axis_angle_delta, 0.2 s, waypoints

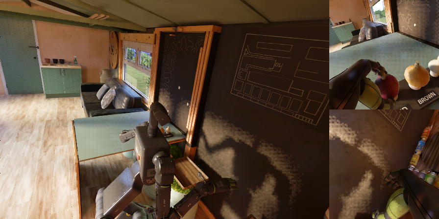R 487 -281 931, 77 7 -63, 63 -19 75, 70, tips 15 4 124, 21 89 125, 4 90 125, -12 90 122, -28 92 108. L 249 674 851, 42 21 -88, 13 -98 -17, 59, tips 15 -9 124, 24 -82 125, 6 -84 125, -10 -43 56, -22 -42 51. Base. Camera -279 -902 1761, 35 86 -37, 94 -33 11

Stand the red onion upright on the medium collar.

right position: 0.0 0.0 0.1; rotation: 0.92 0.38 -0.10 0.1; gripper: 7.0; thumb: 0.0 -0.1 0.0; index: 0.0 0.0 0.0; middle: 0.0 -0.1 0.1; ring: 0.0 0.0 0.0; little: 0.0 0.0 0.0
left position: -1.1 1.5 0.0; rotation: 0.27 -0.09 0.96 1.6; gripper: 4.5; thumb: 0.1 -1.4 -0.1; index: -0.1 0.7 -0.1; middle: 0.0 0.6 -0.1; ring: 0.0 0.0 0.0; little: 0.1 0.1 0.1
base: 0.0 0.0 0.0
